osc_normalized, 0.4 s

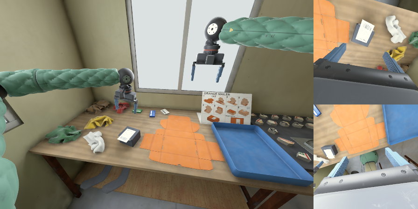R 737 -69 484, 0 0 -100, 0 -100 0, 110. L 642 362 287, -1 14 -99, -6 99 14, 110. Base. Camera 151 27 628, 85 23 -48, 26 -96 0

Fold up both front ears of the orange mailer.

[0.000, 0.000, 0.000, 0.000, 0.000, 0.000, -1.00, -0.077, -0.283, -0.312, -0.028, -0.021, 0.001, -1.00, 0.000, 0.000, 0.000]
